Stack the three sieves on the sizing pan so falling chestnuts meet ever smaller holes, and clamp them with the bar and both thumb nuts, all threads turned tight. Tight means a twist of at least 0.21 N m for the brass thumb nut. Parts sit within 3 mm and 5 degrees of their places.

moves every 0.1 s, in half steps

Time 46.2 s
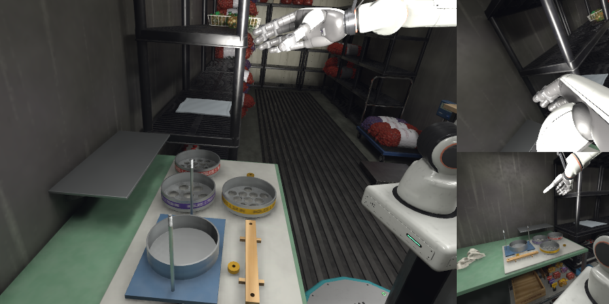C525 R532510448413543476469490595136t521484675i530649677m506649678r482650673l460647646e700494408

hold
hold
hold
hold
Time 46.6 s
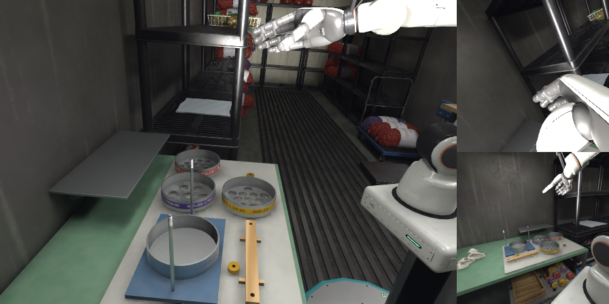C525 R532510448413543476469490595136t521484675i530649677m506649678r482650673l460647646e699494407

hold
hold
R493512502505500494500t500501500i500499500m500499500r500499500l500499500
R488524505511500488500t500503501i500498501r500495500l500496502
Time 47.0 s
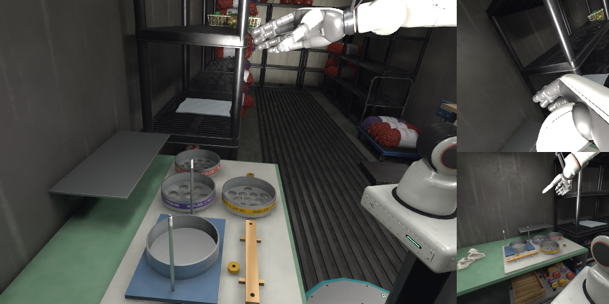C525 R531511448414545477469489594136t521485675i530648677m506649678r482650673l460646646e698493407

R483528507512502486500t500516504i500491503m500493501
R482530505512502486500t500506501i500494501m500495500l500499501
R482530505512502486500m500496500r500496500
R482532505510502485500t500498499i500499499m500496500r500495500l500498501
